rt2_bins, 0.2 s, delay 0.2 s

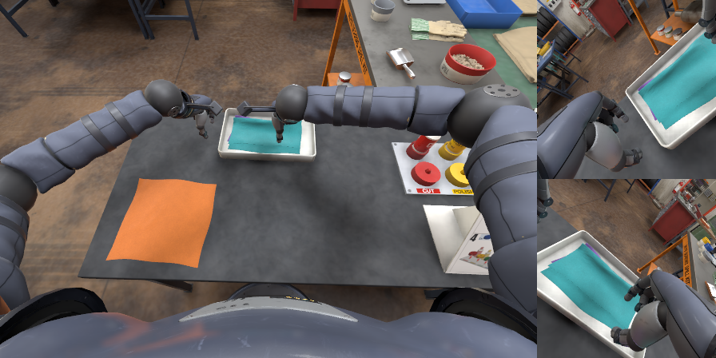R 588 -30 972, 0 0 -100, 100 5 0, 29, tips 15 16 124, 15 77 126, 6 44 74, -10 40 66, -21 39 59. L 603 180 972, 0 0 -100, -98 20 0, 29, tips 15 -16 125, 15 -77 126, 6 -44 74, -10 -40 66, -22 -40 59. Base. Head 0 60. Camera 117 0 1504, 50 0 -87, 0 -100 0

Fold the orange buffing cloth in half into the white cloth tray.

0 109 146 124 129 128 128 178 128 128 128 128 128 128 128 128 128 128 128 128 128 128 128 109 146 124 128 128 128 178 128 128 128 128 128 128 128 128 128 128 128 128 128 128 128 128 128 128 128 128
